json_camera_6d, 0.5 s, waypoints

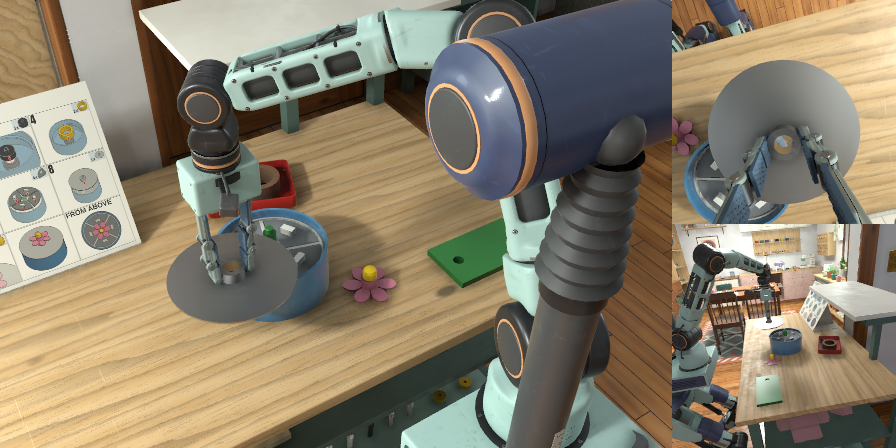R -154 56 1134, 1 77 64, -85 34 -40, 38. Camera 932, -1 -76 -64
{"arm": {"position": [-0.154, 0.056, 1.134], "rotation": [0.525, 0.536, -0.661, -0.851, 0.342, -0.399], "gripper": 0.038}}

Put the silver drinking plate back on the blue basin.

{"arm": {"position": [-0.112, -0.022, 1.219], "rotation": [0.524, 0.538, -0.661, -0.852, 0.344, -0.395], "gripper": 0.000}}
